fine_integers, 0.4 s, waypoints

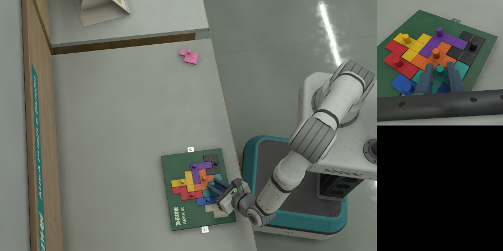R 432 298 32, 65 -50 -57, -61 -79 0, 22. Base. Camera 540 853 1676, 0 -42 -91, -99 -13 6
43199,29811,3229,24168,-8217,12607,2190,0,0,0

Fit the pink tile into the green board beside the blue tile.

43291,29356,4460,24141,-8172,12563,2820,13,0,0
